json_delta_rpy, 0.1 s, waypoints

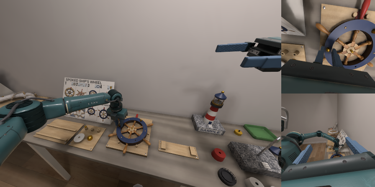R 374 -246 486, 19 98 -7, 97 -18 13, 110. L 535 122 52, -1 -1 -100, -35 -94 1, 24. Base. Camera 120 -2 520, 86 -2 -51, -2 -100 0

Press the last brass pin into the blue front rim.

{"right": {"position": {"x": -0.2, "y": 0.1, "z": -0.7}}, "left": {"position": {"x": 1.2, "y": 50.0, "z": 30.0}, "rotation": {"roll": 0.0, "pitch": -0.1, "yaw": 6.4}}, "base": {"forward": -0.5, "left": 0.2, "turn_left": 0.0}}
